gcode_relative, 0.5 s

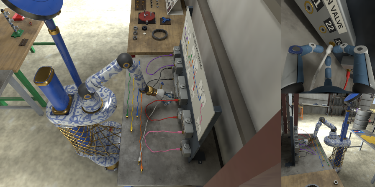R 659 106 73, 88 -2 -47, 22 -87 45, 28, tips 0 -22 133, 19 11 133, -19 11 132. Base. Camera 475 -745 1305, -4 59 -81, 100 3 -3

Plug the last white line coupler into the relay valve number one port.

G91 G1 X-38.4 Y1.2 Z11.8 A0.0 B5.9 C0.1 S27.3
M100 (index) -0.6 -1.0 0.3
